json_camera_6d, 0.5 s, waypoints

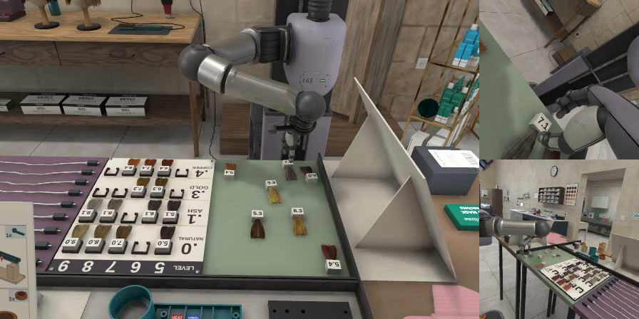R 136 -14 937, 0 87 50, -8 -49 87, 31, tips 13 18 104, 20 61 105, 5 61 106, -8 34 56. Base. Camera 1433, 1 -82 -58
{"arm": {"position": [0.136, -0.014, 0.937], "rotation": [-0.996, 0.039, -0.076, -0.085, -0.494, 0.865], "gripper": 0.031, "thumb": [0.013, 0.018, 0.104], "index": [0.020, 0.061, 0.105], "middle": [0.005, 0.061, 0.106], "ring": [-0.008, 0.034, 0.056]}, "base": [0.000, 0.000, 0.000]}

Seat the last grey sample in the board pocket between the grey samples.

{"arm": {"position": [0.135, 0.003, 0.950], "rotation": [-0.996, 0.038, -0.075, -0.084, -0.495, 0.865], "gripper": 0.029, "thumb": [0.013, 0.020, 0.104], "index": [0.020, 0.059, 0.105], "middle": [0.005, 0.058, 0.105], "ring": [-0.008, 0.034, 0.056]}, "base": [0.000, 0.000, 0.000]}
